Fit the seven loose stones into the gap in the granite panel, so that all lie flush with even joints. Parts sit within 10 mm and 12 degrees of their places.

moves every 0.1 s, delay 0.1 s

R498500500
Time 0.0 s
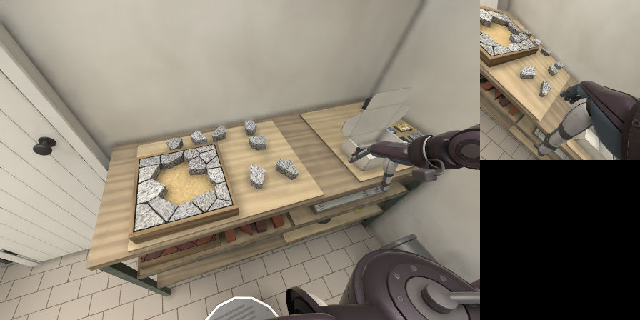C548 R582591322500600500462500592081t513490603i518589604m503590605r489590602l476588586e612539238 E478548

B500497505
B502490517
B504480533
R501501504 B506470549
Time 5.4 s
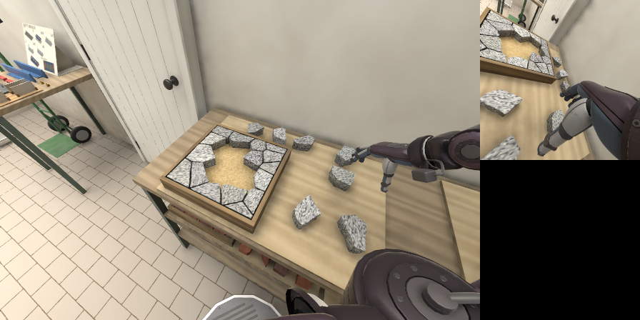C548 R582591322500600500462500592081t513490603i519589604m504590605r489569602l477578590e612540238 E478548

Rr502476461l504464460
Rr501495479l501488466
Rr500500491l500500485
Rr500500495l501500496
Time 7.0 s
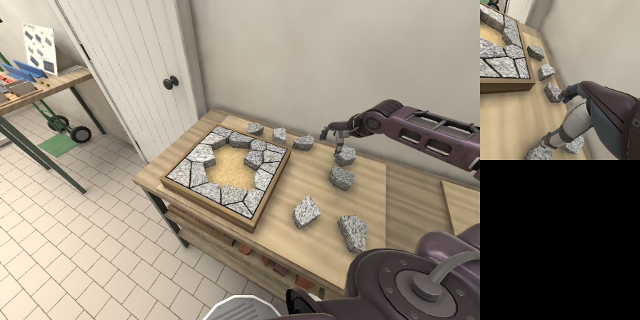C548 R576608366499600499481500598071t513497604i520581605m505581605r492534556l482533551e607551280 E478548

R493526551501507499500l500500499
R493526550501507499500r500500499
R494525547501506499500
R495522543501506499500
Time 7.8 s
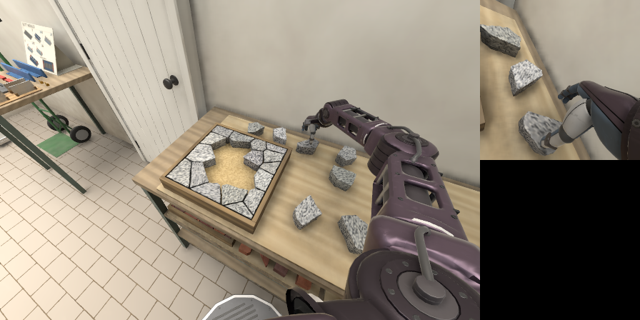C548 R572626400500600499495501600072t513497604i520581605m505581605r492534555l482533550e580567311 E478548

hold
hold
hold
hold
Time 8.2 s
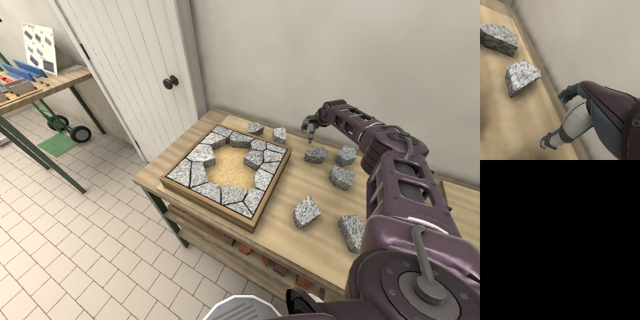C548 R572626402500600500496500600072t513497604i520581605m505581605r492534555l482533550e577567313 E478548

R499499499
R501498495500498500500t500498500i500502500m500502500
R503496489500494500500
R507494481500489500500
R511494475500485501500
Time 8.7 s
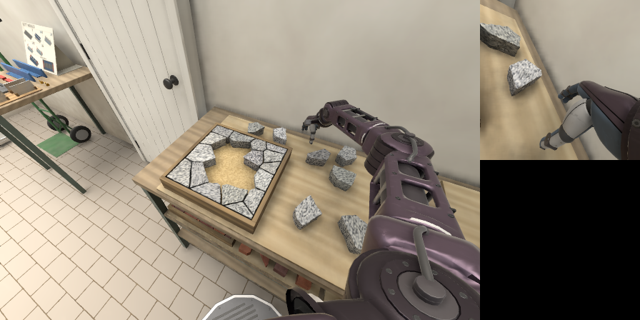C548 R574626399501600500490500600075t513495604i520583605m505583605r492534555l482533550e583567310 E478548

R513496470500483501500
R514499468500481500500
R513501469500481500500
R511502472500483500500
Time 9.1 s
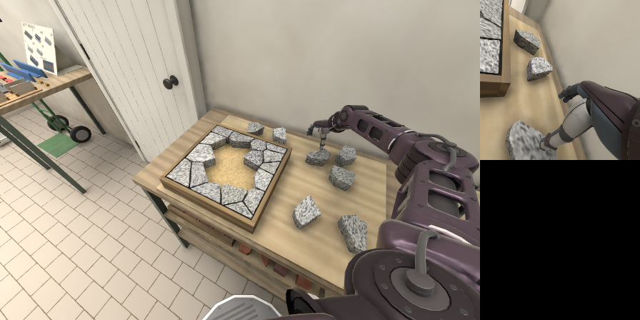C548 R579625387500600500466500594076t513495604i520583605m505583605r492534555l482533550e593565300 E478548

R509502477499486500500
R507502483499490500500
R504501489500494501500
hold
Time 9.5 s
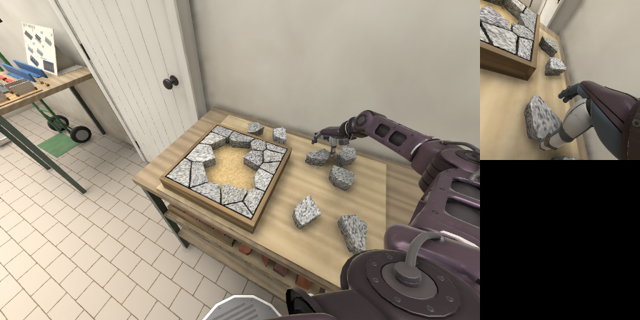C548 R583626379500600500449500586076t513495604i520583605m505583605r492534555l482533550e597564296 E478548

R499499498500499500500
hold
hold
hold
hold
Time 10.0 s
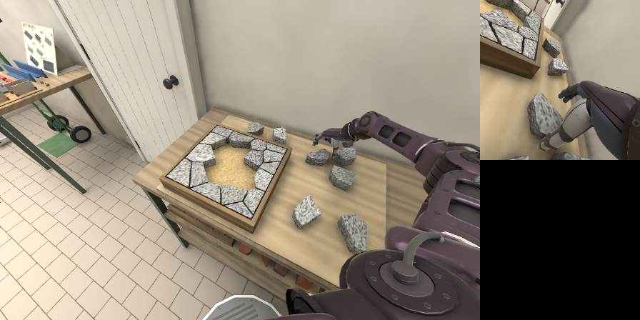C548 R583626378500600500448500585076t513495604i520583605m505583605r492534555l482533550e597564296 E478548

R498499499
hold
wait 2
R499506499t500505501i500499500m500498500
R498514500t500514502i500494501m500494500r500500499l500500499
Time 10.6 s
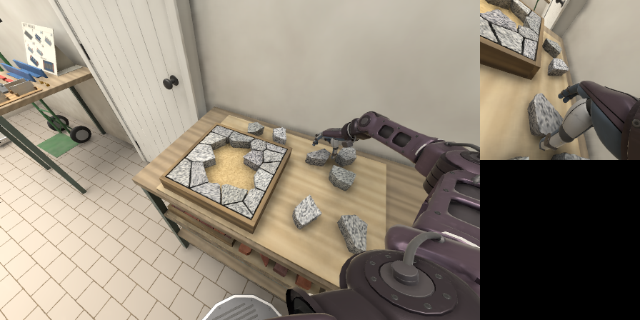C548 R583626378500600500448500585076t513495604i520583605m505583605r492534555l482533550e597564296 E478548

R498518501t500506501i500498500m500497500r499500500l501500500
R499516500t500514500i500493501m500493500r500500498l500501499
R499511499t500499500i500499500m500498500r500500501l500500501
R498507499t500493499i500501500m500502500
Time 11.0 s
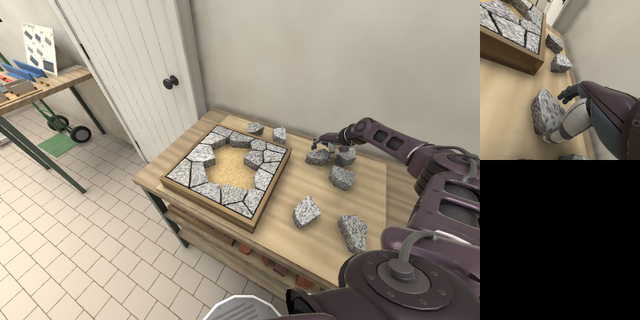C548 R583633378500600500448500585059t512506606i520578606m505577605r491534554l482533549e595567297 E478548

Rt501490498i500503499
Rt500494499
hold
Rt500501500
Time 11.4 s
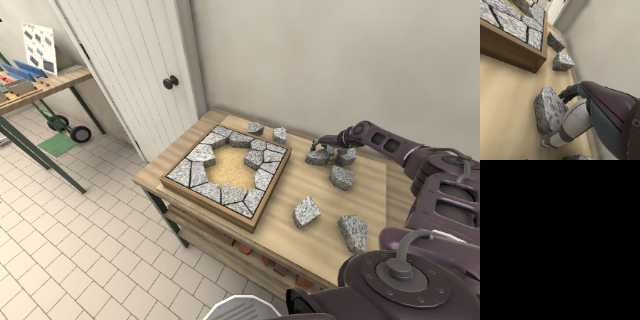C548 R583634379500600500448500585069t512498604i520580605m505580605r492534556l482533550e595568297 E478548

Rt500501500
Rt500512500i500488500m500488500
Rt500512500
Rt500512500i500489500m500488500
Rt500498500i500502500m500488500
Rt501505500i500498500m500499499
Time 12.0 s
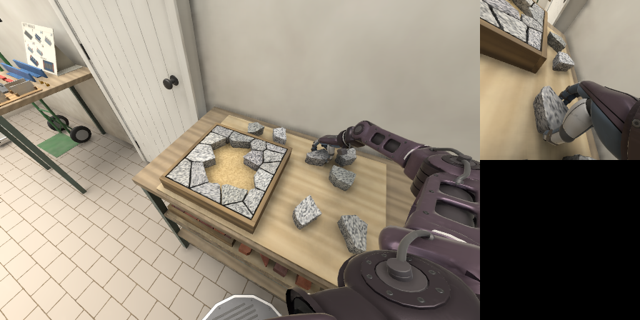C548 R583634378500600500448500585053t512505605i520572605m505570606r492534556l482533550e595568297 E478548

Rt501514500i499494500m500496499r500500498l501500498
Rt501525497i499489499m500494497
Rm500491498r500500497
Ri499488499m500490498l501500498
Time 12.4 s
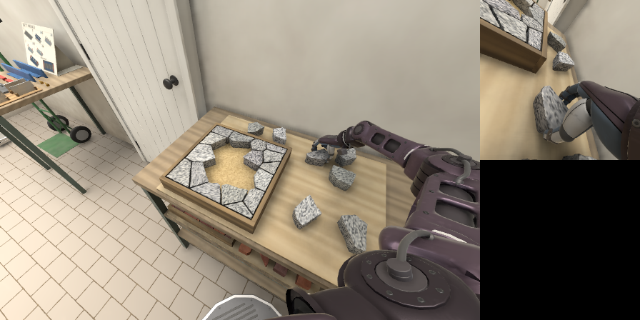C548 R583634378500600500448500585051t512507605i520573605m505570605r492534553l483533548e595568297 E478548

Rm500489498r500500498
R499494499r500500498l500500498
R499486499r500500498l500500498
R499478499
R499473499r500500498l500500498
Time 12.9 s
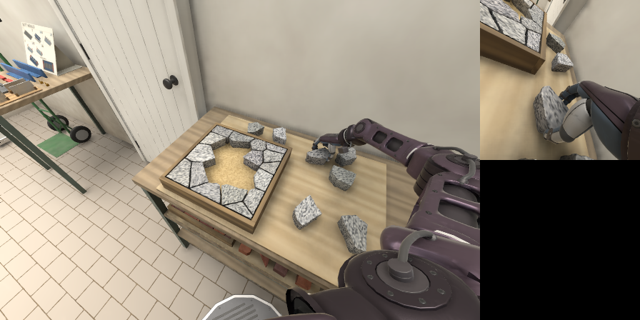C548 R583632378500600500448500585051t512507605i520572605m505569605r492533551l482533546e595567297 E478548

R493470497500499500500
R484470495500495500500
R471474491500491500500r500501498l500501499
R461477489500487500500
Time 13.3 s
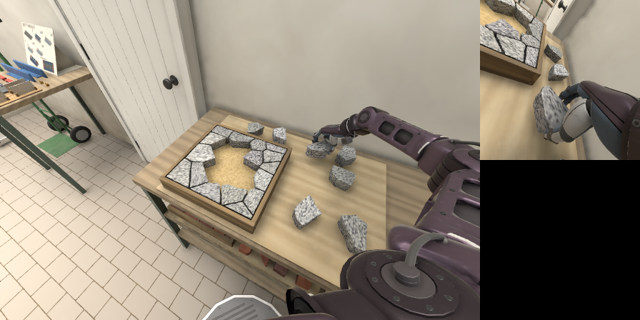C548 R579621377500600500444500583051t512507605i520572605m505569605r492533549l482533544e598562295 E478548

R454483487500485500500
R449487486500484501500
R448493485500483501500e495501506
R448496485500483500500e492501510
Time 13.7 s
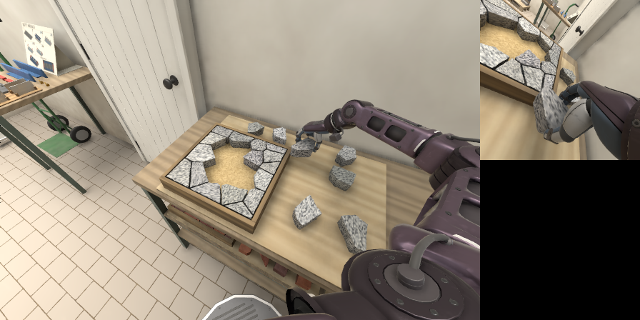C548 R559615372500600500427500569051t512507605i520572605m505569605r492534548l482534544e598561295 E478548

R448498485500483500500e490503512
R448498485500483501500
R448498484500482501500
R448498484500482501500
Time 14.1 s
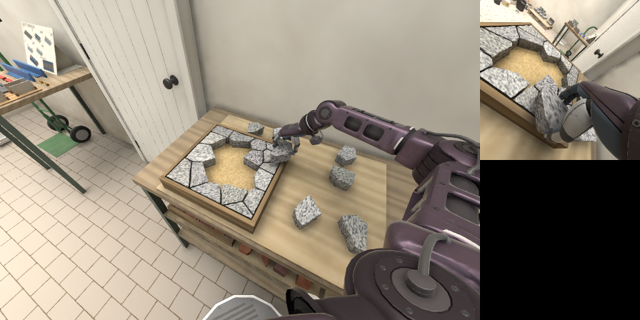C548 R535614365500600500411500545051t512507605i520572605m505569605r492534548l482534544e593563301 E478548

R448498485500483500500
R448497485500483500500
R448498485500483500500
R449500485500483501500
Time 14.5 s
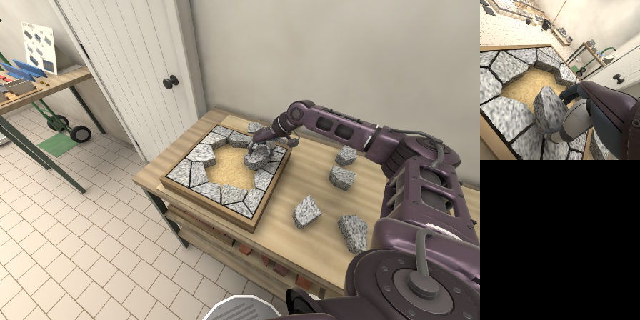C548 R517614360500600500403500525051t512507605i520572605m505569605r492534548l482534544e586566307 E478548

R451501485500484501500e471507518
R457502486500486500500e472505516
R465502489500488500500e475505513
R474503491500491500500e480506509
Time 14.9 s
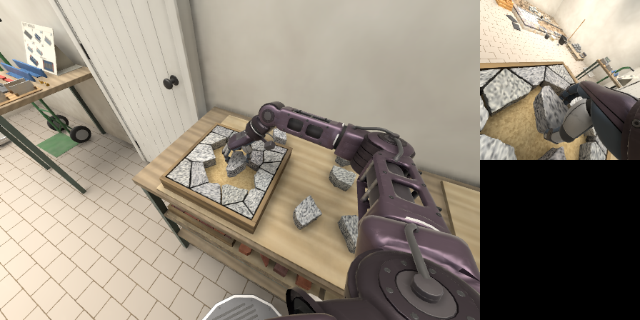C548 R496616354500600500400500501051t512507605i520572605m505569605r492534548l482534544e571570316 E478548

R484501494500495501500e488503505
R493499497
hold
hold
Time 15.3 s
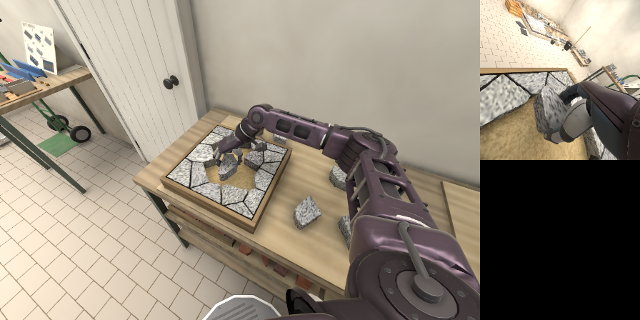C548 R492617353500600500400500496051t512507605i520572605m505569605r492534548l482534544e568571317 E478548

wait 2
R499498499
R499500501499499500500
R499501501498499500500
R499502500
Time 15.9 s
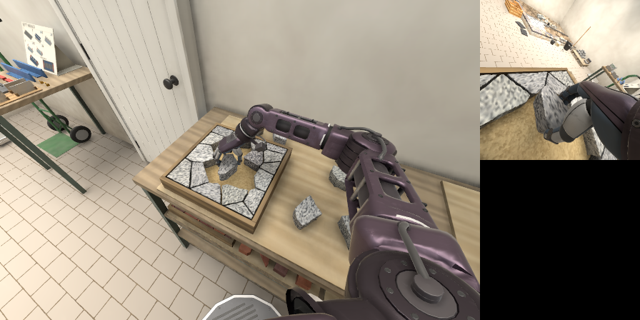C548 R492618354500600499400499496051t512507605i520572605m505569605r492534548l482534544e567572318 E478548

R500503499
R500504498
R500503498
R499503499
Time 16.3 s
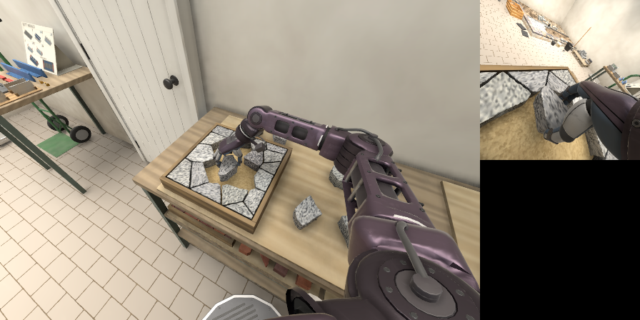C548 R492620354500600498400499496051t512507605i520572605m505569605r492534548l482534544e567573317 E478548

R499503499
R499503498
R499503498
R499503498
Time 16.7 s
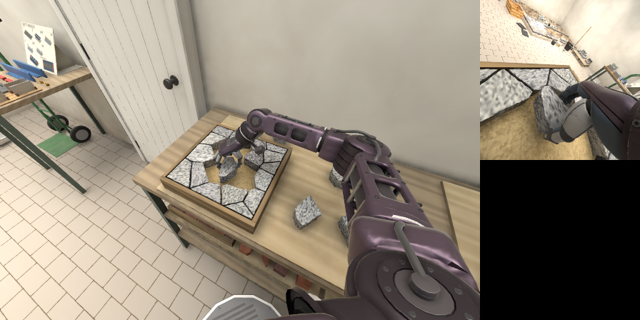C548 R492622354500600498400499496051t512507605i520572605m505569605r492534548l482534544e567574317 E478548

R500503498
R500503498
R499503498
R499503498
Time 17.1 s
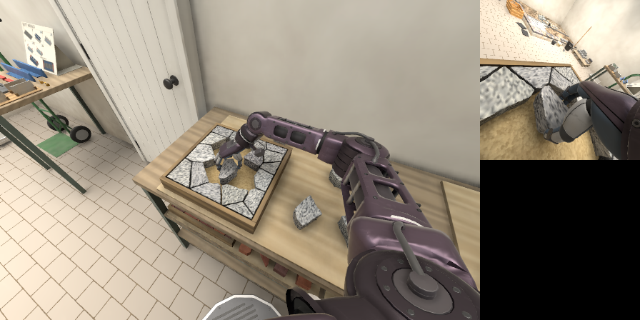C548 R492624354500600498400499496051t512507605i520572605m505569605r492534548l482534544e566575317 E478548

R499504498
R500504498
R500503498
R500503498
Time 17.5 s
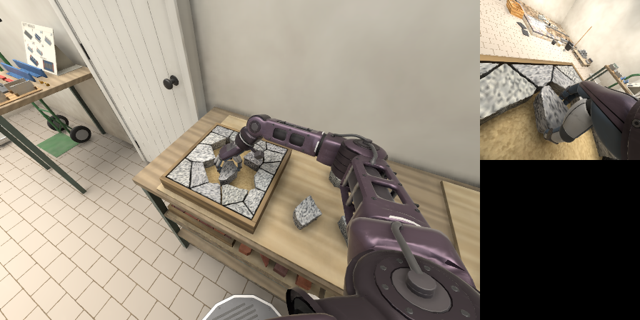C548 R492627354500600498400499496051t512507605i520572605m505569605r492534548l482534544e566576317 E478548

R499503498
R499503498
R499503498
R500503498
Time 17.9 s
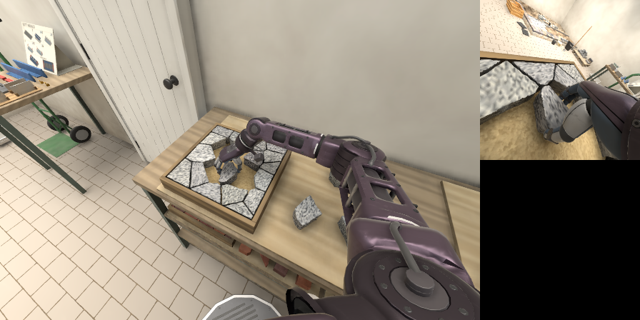C548 R492629353500600498400499496051t512507605i520572605m505569605r492534548l482534544e566577316 E478548

R500502498
hold
hold
hold
